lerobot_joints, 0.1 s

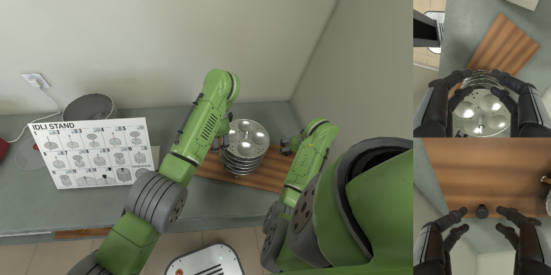R joints 49 -4 24 90 148 115 34, 395 -521 76, 26 -15 -95, 50 86 0, 51, tips 18 -34 147, 18 34 147, -18 34 146, -18 -34 147. L joints -46 22 60 26 124 141 -9, 456 -178 227, 0 3 -100, 100 1 0, 33, tips 18 25 147, 18 -25 147, -18 -25 147, -18 24 146. Torso joints 774. Base. Camera 101 -26 810, 54 -18 -82, -32 -95 0
{"right_j1.pos": 49.0, "right_j2.pos": -4.1, "right_j3.pos": 23.9, "right_j4.pos": 90.3, "right_j5.pos": 147.8, "right_j6.pos": 114.6, "right_j7.pos": 34.5, "right_grip.pos": 41, "right_thumb_x.pos": 18.4, "right_thumb_y.pos": -33.6, "right_thumb_z.pos": 146.5, "right_index_x.pos": 18.4, "right_index_y.pos": 33.6, "right_index_z.pos": 146.7, "right_middle_x.pos": -18.4, "right_middle_y.pos": 33.8, "right_middle_z.pos": 146.2, "right_ring_x.pos": -18.4, "right_ring_y.pos": -34.1, "right_ring_z.pos": 146.6, "left_j1.pos": -45.6, "left_j2.pos": 21.7, "left_j3.pos": 60.4, "left_j4.pos": 26.4, "left_j5.pos": 123.6, "left_j6.pos": 141.4, "left_j7.pos": -9.5, "left_grip.pos": 26, "left_thumb_x.pos": 18.4, "left_thumb_y.pos": 24.7, "left_thumb_z.pos": 146.6, "left_index_x.pos": 18.4, "left_index_y.pos": -24.6, "left_index_z.pos": 146.6, "left_middle_x.pos": -18.4, "left_middle_y.pos": -24.6, "left_middle_z.pos": 146.7, "left_ring_x.pos": -18.4, "left_ring_y.pos": 24.3, "left_ring_z.pos": 146.4, "t1.pos": 774.1, "forward.pos": 0.0, "left.pos": 0.0, "turn_left.pos": 0.0}

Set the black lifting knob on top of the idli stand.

{"right_j1.pos": 48.8, "right_j2.pos": -3.8, "right_j3.pos": 21.8, "right_j4.pos": 89.4, "right_j5.pos": 149.7, "right_j6.pos": 110.8, "right_j7.pos": 36.3, "right_grip.pos": 36, "right_thumb_x.pos": 18.4, "right_thumb_y.pos": -31.6, "right_thumb_z.pos": 146.5, "right_index_x.pos": 18.4, "right_index_y.pos": 31.6, "right_index_z.pos": 146.7, "right_middle_x.pos": -18.4, "right_middle_y.pos": 31.8, "right_middle_z.pos": 146.2, "right_ring_x.pos": -18.4, "right_ring_y.pos": -32.1, "right_ring_z.pos": 146.6, "left_j1.pos": -45.6, "left_j2.pos": 21.9, "left_j3.pos": 61.0, "left_j4.pos": 25.8, "left_j5.pos": 123.1, "left_j6.pos": 142.0, "left_j7.pos": -9.9, "left_grip.pos": 26, "left_thumb_x.pos": 18.4, "left_thumb_y.pos": 24.7, "left_thumb_z.pos": 146.5, "left_index_x.pos": 18.4, "left_index_y.pos": -24.8, "left_index_z.pos": 146.5, "left_middle_x.pos": -18.4, "left_middle_y.pos": -24.5, "left_middle_z.pos": 146.2, "left_ring_x.pos": -18.4, "left_ring_y.pos": 24.6, "left_ring_z.pos": 146.3, "t1.pos": 770.0, "forward.pos": 0.0, "left.pos": 0.1, "turn_left.pos": 0.0}
